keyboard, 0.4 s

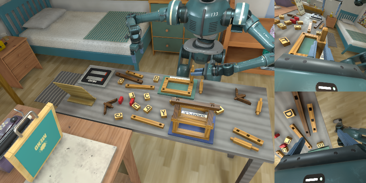R -93 839 1190, 0 100 0, 45 0 89, 110. L 262 882 1013, -91 26 32, 33 0 94, 22. Base. Camera 1001, -8 70 70, 99 12 0

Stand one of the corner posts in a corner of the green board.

L> f11 x21
